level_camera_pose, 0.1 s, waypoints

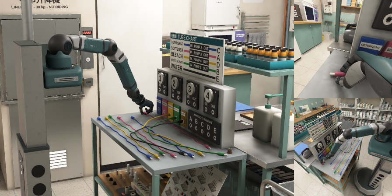R -12 693 2625, -16 84 52, 95 0 30, 11, tips 16 28 124, 15 65 125, 6 43 74. Camera 707, 0 22 98, 100 0 0
R497673906484584552595500530011t500500500i500500500m500500500

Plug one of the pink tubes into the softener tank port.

R497674906484584552595500530000t501518495i503482495m500500497
